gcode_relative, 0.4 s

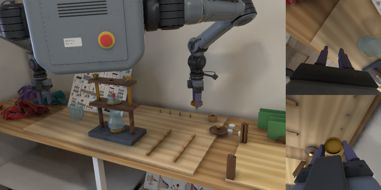R 424 -404 118, 0 0 -100, 100 0 0, 61. L 500 399 143, -1 0 -100, 2 -100 0, 35. Base. Camera -848 -170 611, 94 3 -33, 1 -100 -7

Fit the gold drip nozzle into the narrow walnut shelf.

T1 G91 G1 X-18.5 Y73.7 Z67.4 A0.0 B0.0 C0.0 S51.2
